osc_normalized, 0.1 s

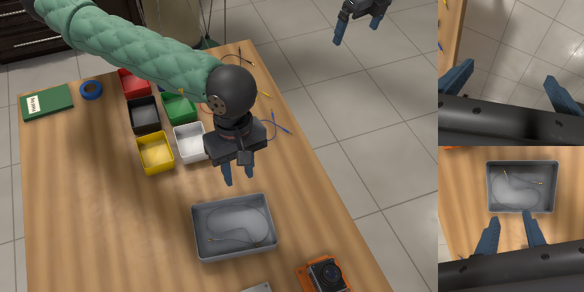R 1055 -338 975, 25 -2 -97, -8 -100 0, 36. L 859 124 1008, 0 0 -100, 0 100 0, 110. Camera 1346 -541 1634, -47 26 -84, 48 88 0

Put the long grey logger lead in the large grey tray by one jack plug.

done
